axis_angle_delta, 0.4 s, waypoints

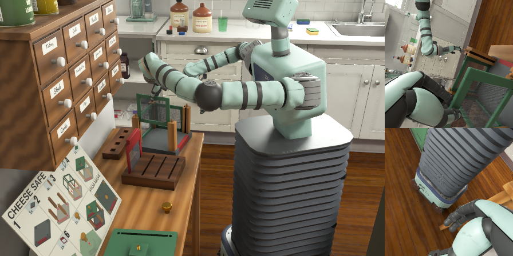R 215 -550 741, -11 -32 -94, -12 94 -31, 43, tips 13 12 105, 18 67 105, 4 67 106. L 515 -157 991, 28 -23 -93, 60 80 -2, 1, tips 13 -33 104, 17 -46 105, 4 -46 105. Base. Camera 712 1263 1583, -22 -86 -45, -97 24 0

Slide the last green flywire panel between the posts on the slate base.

right gripper: 4.3; thumb: 0.0 -0.1 0.0
left position: 0.2 0.0 -5.1; rotation: 0.55 0.84 0.03 0.8; gripper: 0.0; thumb: 0.2 -1.7 -0.7; index: 0.0 1.2 -0.5; middle: 0.0 0.6 -0.3
base: 0.0 0.0 0.0
